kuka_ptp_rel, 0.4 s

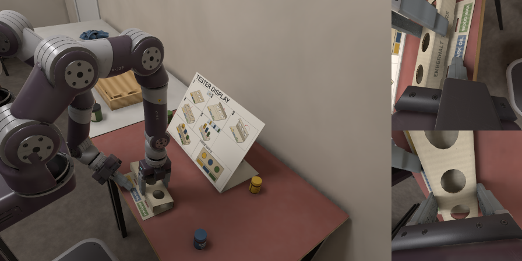R joints 2 45 38 97 17 6 88, 349 -191 845, -9 3 -100, 96 -27 -9, 75. L joints -43 53 64 78 -15 -66 -60, 298 -109 819, 37 -68 -63, -76 18 -63, 0. Torso joints 816. Base. Camera -4 -692 1586, 58 53 -63, 70 -71 5

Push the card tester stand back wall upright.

R: PTP_REL {A1 1.34, A2 5.07, A3 -5.06, A4 -4.22, A5 -4.75, A6 6.06, A7 3.59}
R: GRIP(90.2)
L: GRIP(0.1)
